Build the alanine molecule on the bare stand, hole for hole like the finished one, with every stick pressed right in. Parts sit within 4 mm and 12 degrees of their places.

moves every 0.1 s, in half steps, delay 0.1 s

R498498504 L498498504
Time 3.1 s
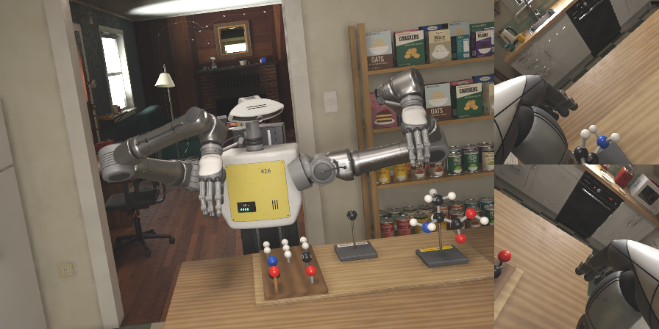C511 R468604631500600500487500401104t509490633i525612635m507613635r489613631e389572678 L610588644500600500513500599104t509510633i525388635m507387635r489387631e649597725

R498496504 L498494504
R499488502e501492498 L498488504e500486500
R497478501e501480498 L497478503e500476500
R497468503e501470498 L497466503e500466500
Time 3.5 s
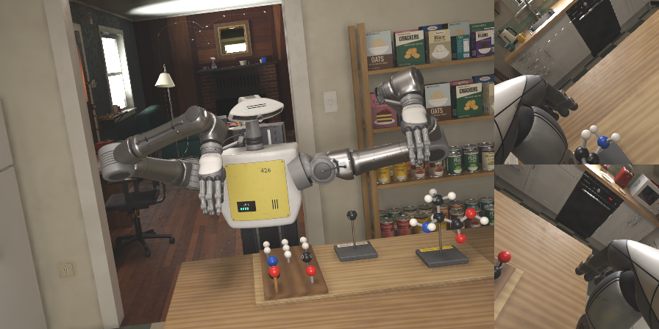C511 R468602631500600500487500401104t509490633i525612635m507613635r489613631e389571677 L610587644500600500513500599104t509510633i525388635m507387635r489387631e649596725

R498460504e501464498 L498458504e500458500
R498450504e503456499 L498450504e498450499
R498446504e503454499 L499446502e498446499
R498448504e503454499 L497446501e498448499
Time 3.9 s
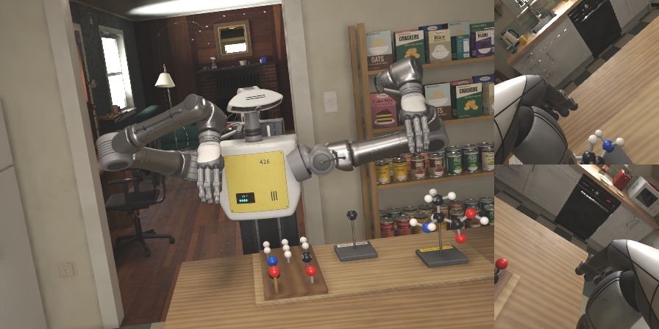C511 R468593631500600500487500401104t509490633i525612635m507613635r489613631e389563678 L610578644500600500513500599104t509510633i525388635m507387635r489387631e649587725

R499454502e503458499 L497452503e500454500
R497460501e501462498 L498460504e500460500
R497456503e501460498 L498456504e500456500
R498452504e501458498 L497452503e500452500
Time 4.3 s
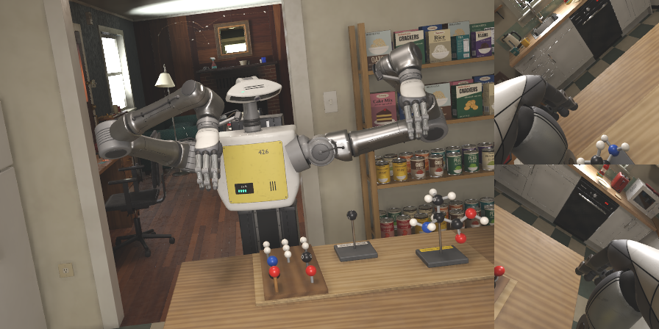C511 R468584631500600500487500401104t509490633i525612635m507613635r489613631e389553678 L610568644500600500513500599104t509510633i525388635m507387635r489387631e649578725

R498456504e501458498 L497454503e500454500
R497458503e501460498 L498456504e500456500
R497454501e501458498 L498454504e500454500
R499452502e503456499 L498452504e500452500
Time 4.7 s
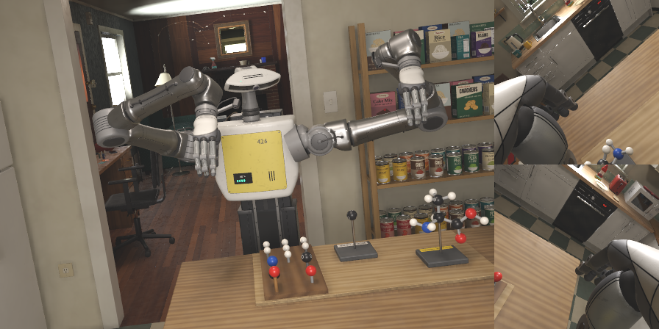C511 R468574631500600500487500401104t509490633i525612635m507613635r489613631e389544678 L610559644500600500513500599104t509510633i525388635m507387635r489387631e649568725

R498458504e501460498 L497456503e500456500
R498458504e501462498 L497458503e500456500
R497456503e501460498 L497456503e500456500
R497456503e501460498 L498456504e500456500
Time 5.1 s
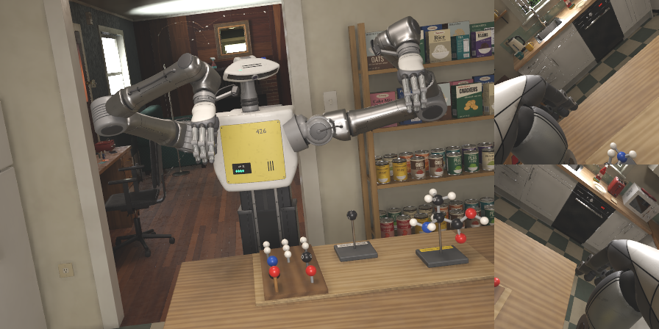C511 R468565631500600500487500401104t509490633i525612635m507613635r489613631e389535678 L610550644500600500513500599104t509510633i525388635m507387635r489387631e649559725

R498456504e501460498 L498454504e500454500
R498456504e503460499 L498456504e500454500
R498458504e501460498 L498458504e500456500
R497456503e501460498 L498456504e500454500
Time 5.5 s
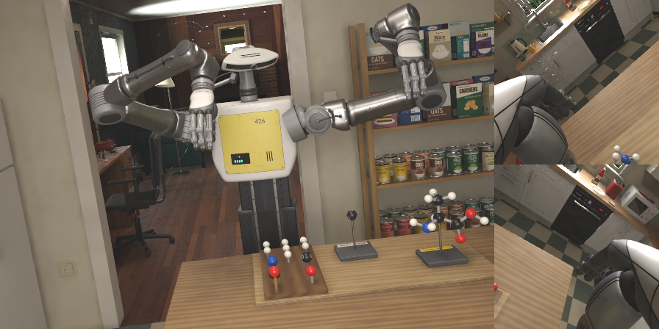C511 R468556631500600500487500401104t509490633i525612635m507613635r489613631e389526678 L610541644500600500513500599104t509510633i525388635m507387635r489387631e649550725

R497458503e501460498 L497456503e500454500
R497464503e501462498 L497462503e500460500
R498474504e500470496 L497472503e502470501
R499484502e502484496 L498482504
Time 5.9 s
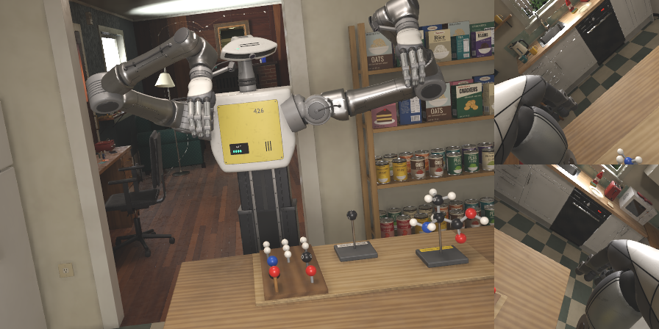C511 R468548631500600500487500401104t509490633i525612635m507613635r489613631e389517678 L610533644500600500513500599104t509510633i525388635m507387635r489387631e649542725

R499492502 L498492504
hold
hold
hold
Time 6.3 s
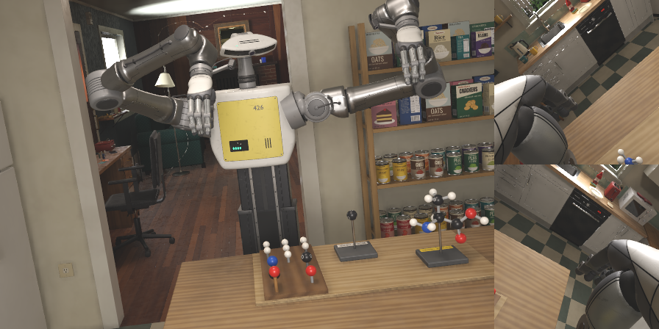C511 R468547631500600500487500401104t509490633i525612635m507613635r489613631e389515677 L610532644500600500513500599104t509510633i525388635m507387635r489387631e649540725

hold
B497505500
B490514499
B482526497
B475536496
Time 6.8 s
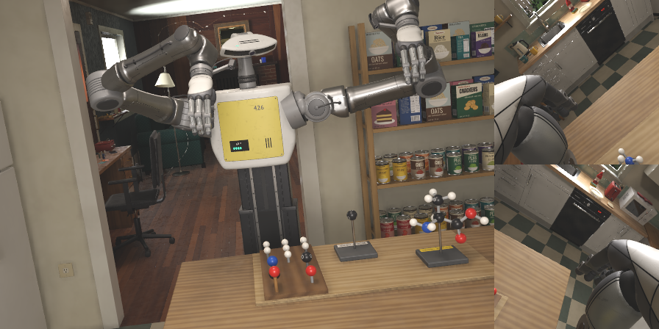C511 R469548632500600500487501401104t509490633i525612635m507613635r489613631e391515679 L611531645500600500513499599104t509510633i525388635m507387635r489387631e652540726

B469544496
B466549496
B464552495
B465550495
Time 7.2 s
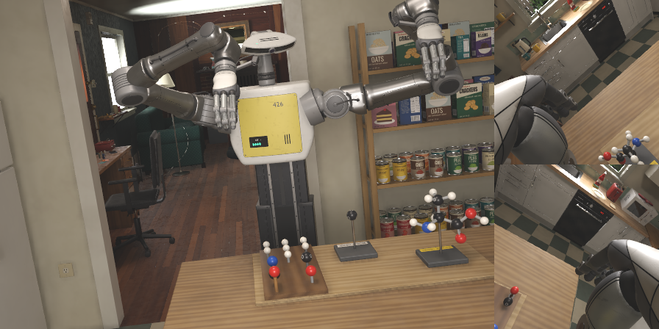C511 R488547643500600500486500401104t509490633i525612635m507613635r489613631e409515690 L630531654500600500514500599104t509510633i525388635m507387635r489387631e670540734

B468546496
L491496501 B473539497
B479530497
B487519498
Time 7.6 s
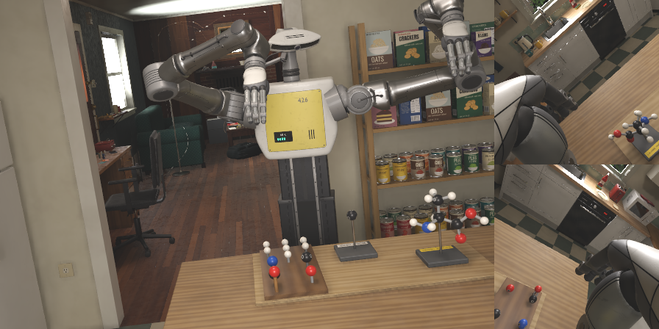C511 R508547654500600500484500401104t509490633i525612635m507613635r489613631e429515702 L651532663500600500515500599104t509510633i525388635m507387635r489387631e691539743

hold
hold
hold
hold
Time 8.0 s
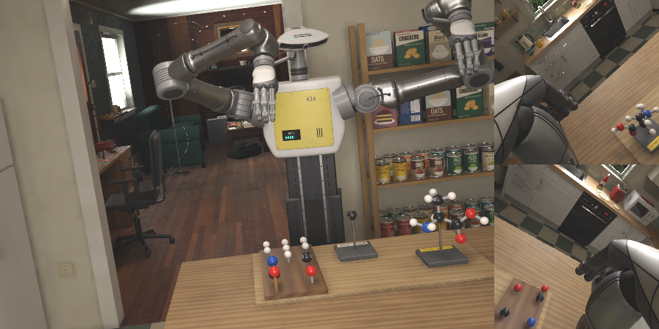C511 R513547656500600500484500401104t509490633i525612635m507613635r489613631e434515705 L655531665500600500516500599104t509510633i525388635m507387635r489387631e696539745

hold
hold
hold
hold
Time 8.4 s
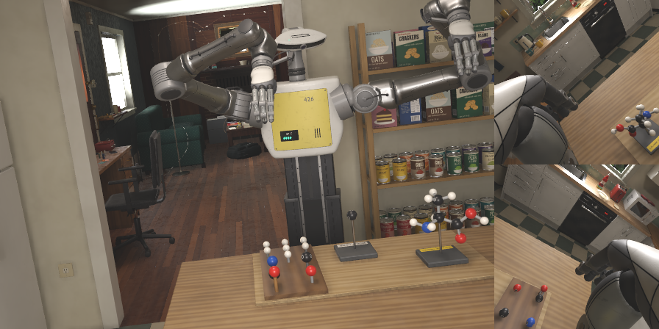C511 R513547656500600500484500401104t509490633i525612635m507613635r489613631e434515705 L655531665500600500516500599104t509510633i525388635m507387635r489387631e696540744

hold
hold
hold
hold
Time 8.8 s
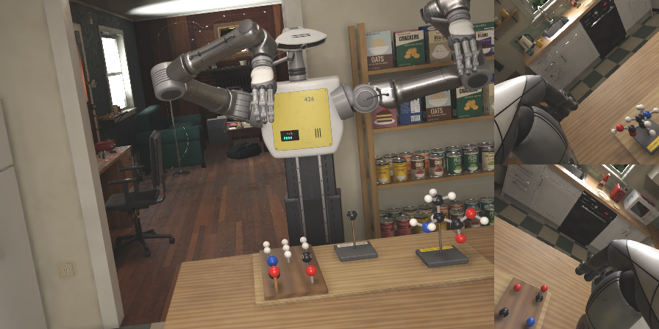C511 R512547656500600500484500401104t509490633i525612635m507613635r489613631e434515705 L654531665500600500516500599104t509510633i525388635m507387635r489387631e696539745

Lr499511501
Lr499545493
Li501500500r500564468
Lr501555443
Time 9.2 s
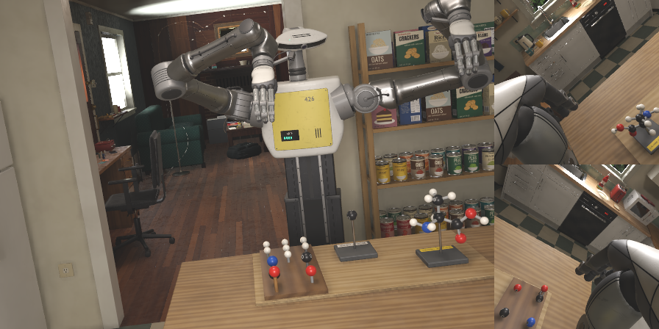C511 R513547656500600500484500401104t509490633i525612635m507613635r489613631e434515705 L655531665500600500516500599104t509510633i525388635m507387635r488403632e696540745

Lr502526449
hold
hold
Lr500500497
